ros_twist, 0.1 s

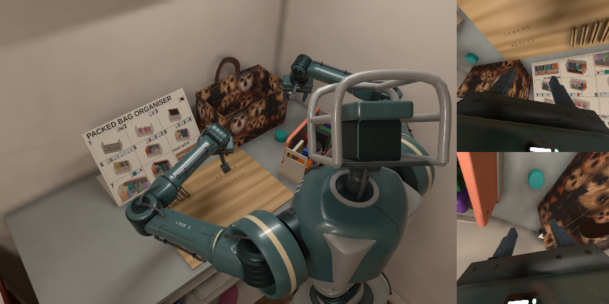R 606 -396 214, 26 -23 -94, 66 75 0, 67. L 522 42 212, 45 -22 -86, 44 90 0, 71. Base. Camera -213 490 1102, 58 -40 -72, -56 -83 1

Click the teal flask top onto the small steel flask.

right_twist: {linear: {x: 0.005, y: -0.005, z: -0.294}, angular: {x: 0.00, y: 0.00, z: 0.00}}
right_gripper: {position: 0.067}
left_twist: {linear: {x: 0.000, y: 0.000, z: 0.000}, angular: {x: 0.00, y: 0.00, z: 0.00}}
left_gripper: {position: 0.071}
cmd_vel: {linear: {x: 0.000, y: 0.000}, angular: {z: 0.00}}
